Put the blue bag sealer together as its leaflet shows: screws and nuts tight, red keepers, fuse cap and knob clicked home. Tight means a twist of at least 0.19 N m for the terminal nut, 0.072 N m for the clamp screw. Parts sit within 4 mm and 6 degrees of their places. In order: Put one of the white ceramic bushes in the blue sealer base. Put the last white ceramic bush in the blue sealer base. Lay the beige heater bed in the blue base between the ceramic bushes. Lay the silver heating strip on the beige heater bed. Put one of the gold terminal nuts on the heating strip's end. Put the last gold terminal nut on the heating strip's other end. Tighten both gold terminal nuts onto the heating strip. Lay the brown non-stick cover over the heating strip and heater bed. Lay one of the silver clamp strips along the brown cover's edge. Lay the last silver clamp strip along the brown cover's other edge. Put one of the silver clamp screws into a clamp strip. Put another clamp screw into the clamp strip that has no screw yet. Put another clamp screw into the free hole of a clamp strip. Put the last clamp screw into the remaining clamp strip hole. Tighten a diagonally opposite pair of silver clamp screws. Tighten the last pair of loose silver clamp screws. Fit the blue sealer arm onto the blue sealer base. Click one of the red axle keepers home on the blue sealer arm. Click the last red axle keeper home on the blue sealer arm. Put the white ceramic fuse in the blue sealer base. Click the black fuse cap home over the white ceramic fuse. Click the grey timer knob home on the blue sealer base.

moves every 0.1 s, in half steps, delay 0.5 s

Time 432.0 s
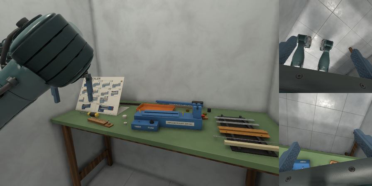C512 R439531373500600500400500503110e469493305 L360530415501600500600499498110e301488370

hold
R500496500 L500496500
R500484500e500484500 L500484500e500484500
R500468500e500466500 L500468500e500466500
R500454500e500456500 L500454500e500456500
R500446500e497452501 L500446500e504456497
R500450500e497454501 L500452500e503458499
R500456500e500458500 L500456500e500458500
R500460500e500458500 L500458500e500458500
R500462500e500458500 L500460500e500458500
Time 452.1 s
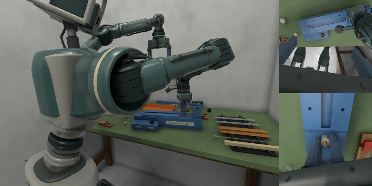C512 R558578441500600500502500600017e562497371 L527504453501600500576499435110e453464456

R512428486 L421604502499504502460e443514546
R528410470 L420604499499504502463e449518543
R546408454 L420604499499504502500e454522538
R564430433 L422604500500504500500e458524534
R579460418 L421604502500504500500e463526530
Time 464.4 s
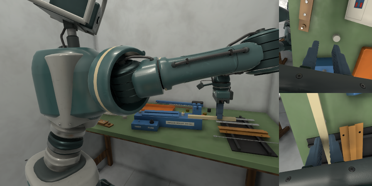C512 R584566404501600499532500595015e568497332 L454551474500600500551500586028e381482485

R406510583502498501500e476490594
R414542578e476510594
R426564569502498501500e476522585
R440572556502498501500
R463568534
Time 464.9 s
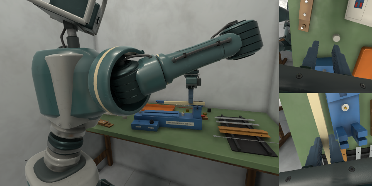C512 R559554426501600499530500595015e565488352 L454550474500600500551500586028e381482485

R484556516
R498532504
R500510500
hold
hold
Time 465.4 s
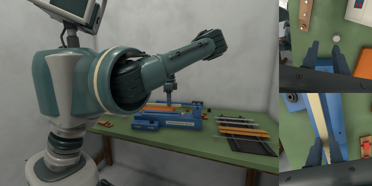C512 R538563444500600499529500596015e558490376 L454551474500600500551500586028e381482485

hold
hold
R503504499
R503508499497500501500
R502510501
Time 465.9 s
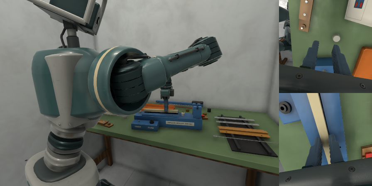C512 R535573447500600500529500596015e558494380 L454551474500600500551500586028e381482485

R499508502
R500508500
R500508500
R500510500
R500510500
hold
R500502500
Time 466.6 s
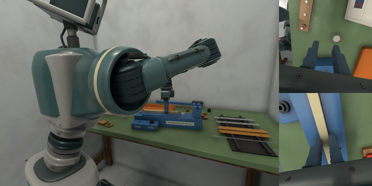C512 R535575448500600499529501596015e557495380 L454551474500600500551500586028e381482485

hold
hold
R500502500500500500511
hold
hold
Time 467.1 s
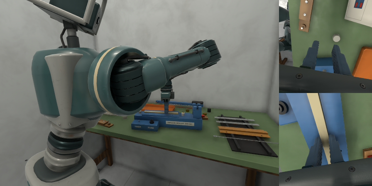C512 R535577447500600499529501596015e558497381 L454550474500600500551500586028e381482485

hold
R500496500
R500488500
R511472492
R530456478
R554446459500502500500
R578442442e526472423
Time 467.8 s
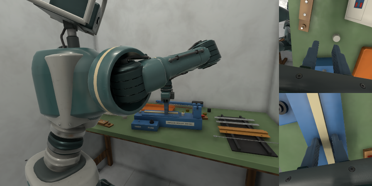C512 R535577447500600499529501596026e558497381 L454551474500600500551500586028e381482485

R590442433500502500500e525476413
R596444430e521482409
R597454428e517494416
R602472426500502500500e514502421
R602498426
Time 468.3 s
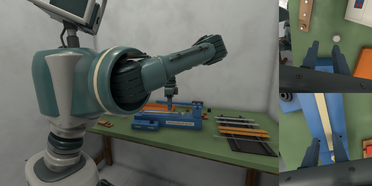C512 R541568443500600499529501596026e560493373 L454551474500600500551500586028e381482485

R600526427498504499500
R596550430
R594564433500502500500
R590570436500502500500
R589570437e503530479
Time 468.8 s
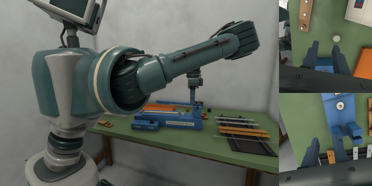C512 R568555424500600500530500595026e566489350 L454550474500600500551500586028e381482485

R587568438e502526488
R582564442501502498500
R566560452
R542552469
R522534485
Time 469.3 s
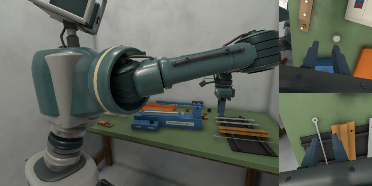C512 R594568405500600499533501595026e568498336 L454551474500600500551500586028e381482485

R509514496
hold
R499500502
hold
hold
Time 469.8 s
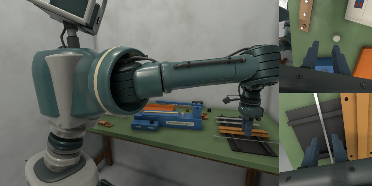C512 R613585391500600499534501594026e569506335 L454550474500600500551500586028e381483485

hold
hold
R502508501500502500493
R503518499
R502520501
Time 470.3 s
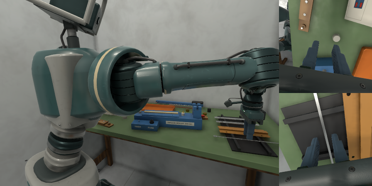C512 R614587390500600499534500594026e569507335 L454551474500600500551500586028e381483485

R500516500
R500510500
R500508500
hold
hold
hold
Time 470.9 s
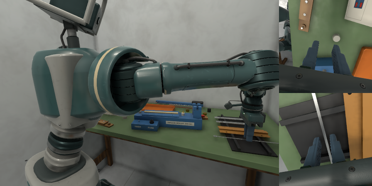C512 R614590390500600499534501594019e569508336 L454551474500600500551500586028e381483485

R500500500500500500481
hold
hold
hold
hold
hold
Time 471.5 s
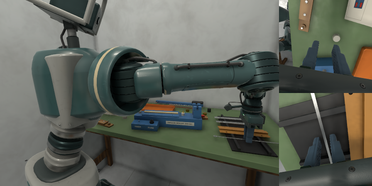C512 R614592390500600499534500594019e569509337 L454551474500600500551500586028e381483485

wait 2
R500492500
R497482501
R482464513
R462448527
R436440542500498500500
R417438555e497460505
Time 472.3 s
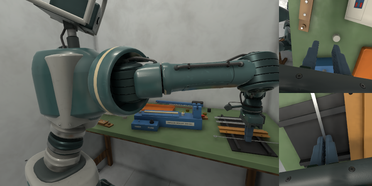C512 R614592390500600499534501594004e569509337 L454551474500600500551500586028e381483485

R409436562499498502500e498462517
R406436562499498502500e497468521
R406436562499498502500e496468528
R406436562500498500500e495464538
R405438564500498500500
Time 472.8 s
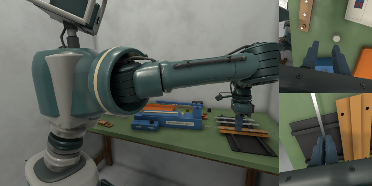C512 R604580397501600500534500594004e569504334 L454551474500600500551500586028e381483485

R404444566499498502500
R403462568499498502500
R397480571500496500500e484474571
R394494572e479478580
R394500572e474484584
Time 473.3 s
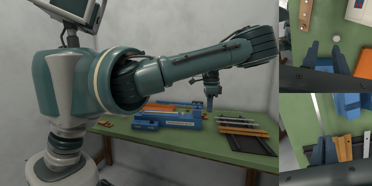C512 R578562415501600500532500595004e568494340 L454550474500600500551500586028e381482485

R394506572502498501500e470492588
R400518570e465500588
R415544558502498501500e468512578
R437568543e476528564
R463570525
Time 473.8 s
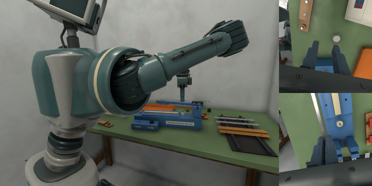C512 R551555433501600499530501595004e564487359 L454551474500600500551500586028e381483485

R481554514
R493528505
R499510502
hold
hold
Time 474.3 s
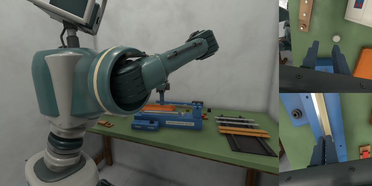C512 R528566449500600499529501596004e555489381 L454550474500600500551500586028e381482485

hold
R501504498
R503508499500498500500
R502510501
R499508502
R500508500
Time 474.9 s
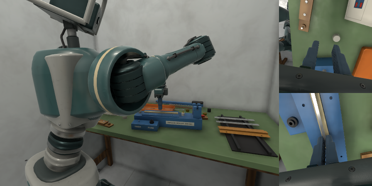C512 R526571450500600500529500596004e554493384 L454551474500600500551500586028e381482485

R500510500
R500510500
R500510500
hold
hold
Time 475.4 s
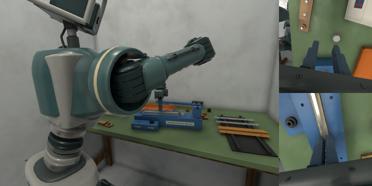C512 R527573450500600500528500596004e554494384 L454551474500600500551500586028e381482485

hold
R500500500500500500511
hold
hold
hold
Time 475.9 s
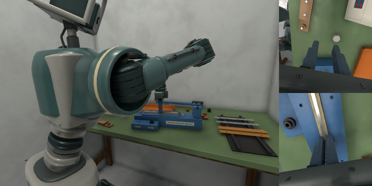C512 R527576450500600500528500596004e555495385 L454551474500600500551500586028e381482485

R500492500
R498480499
R498472499
R498472499
R500478500
hold
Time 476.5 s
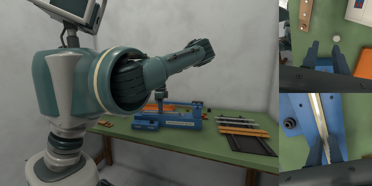C512 R527576450500600500528500596015e555495385 L454551474500600500551500586028e381482485

R500498500
hold
hold
B504499504
B516498514
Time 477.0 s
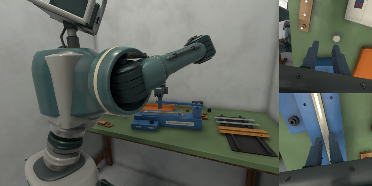C512 R526569450500600500528500596015e555492383 L454551474500600500551500586028e381482485

B532496527
B546495537
B552494542
B550494541
B540495534
B525497521
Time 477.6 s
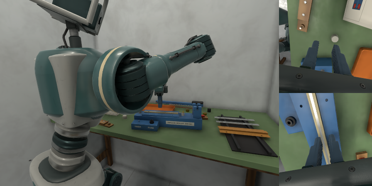C512 R527569452500600500526500596015e556492387 L454550475500600501550499587028e381482486

hold
hold
hold
hold
hold
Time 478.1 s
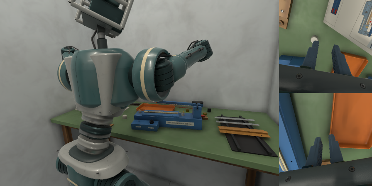C512 R533569484500600500512500599015e570492421 L458551496500600500536500593028e383482494

hold
hold
R529498505500508500523
R560500510500516500500
R586514513500524500500
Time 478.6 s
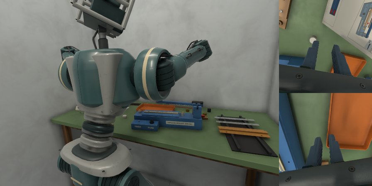C512 R532569484500600500511500599015e571492424 L457551496500600500536500593028e383482494

R600530517500528500500
R608538519500530500500
R610540520500530500500
R610538520500530500500
R610538520501530498500
R601536519501528498500
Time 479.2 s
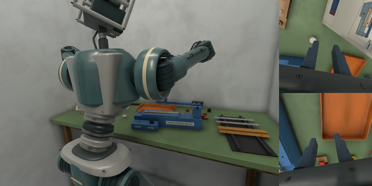C512 R544570486500600500522500598038e574494421 L457550496500600500536500593028e383482494

R589534517501524498500
R562534511501516498500
R538532510501510498500
R517520507
R504508502500502500500
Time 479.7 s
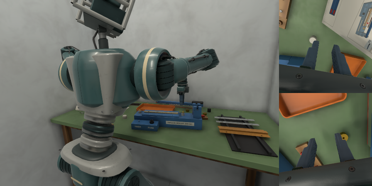C512 R573581491500600499548501588038e578503420 L457550496500600500536500593028e383482494

R500500500
hold
hold
R491494504500480500500
R483490506500460500500
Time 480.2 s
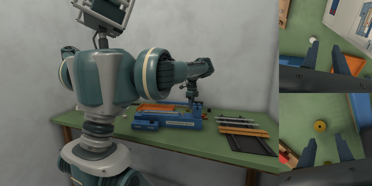C512 R589589494500600499560500580038e575512424 L457551496500600500536500593028e383482494

R478490506500450500500
R478496506500448500500
R483504506500456500500
R486510504500468500500e496500507
R492508502500482500500
hold
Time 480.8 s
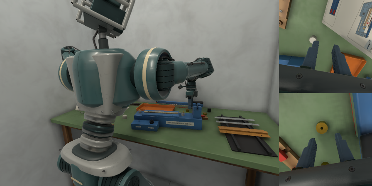C512 R587588495500600499548500588038e575512424 L457551496500600500536500593028e383482494

hold
hold
R502512501
R502522501502498501500
R501526503
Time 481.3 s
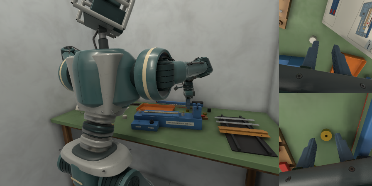C512 R583589496501600499515501599038e574511425 L457551496500600500536500593028e383483494

R502526501500500500500
R500520500
R500510500
R500504500
hold
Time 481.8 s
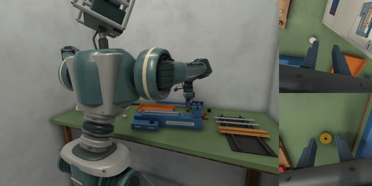C512 R583592496500600500514500599038e573513425 L457551496500600500536500593028e383482494

hold
hold
R500500500500500500462
hold
hold
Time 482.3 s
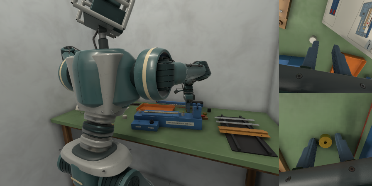C512 R583595496500600500514500599038e573515426 L457551496500600500536500593028e383482494

hold
hold
hold
hold
hold
R500492500
